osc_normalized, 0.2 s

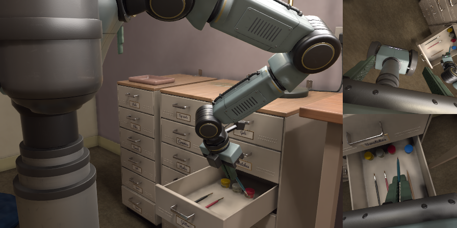R 275 -398 129, 36 -35 -86, -70 -71 0, 5. L 291 -21 489, 0 0 -100, 0 -100 0, 110. Camera -591 -284 530, 97 7 -25, 7 -100 -1

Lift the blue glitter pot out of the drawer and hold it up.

[-0.048, 0.146, -0.088, 0.008, 0.014, 0.023, 1.00, 0.000, 0.000, 0.000, 0.000, 0.000, 0.000, -1.00]
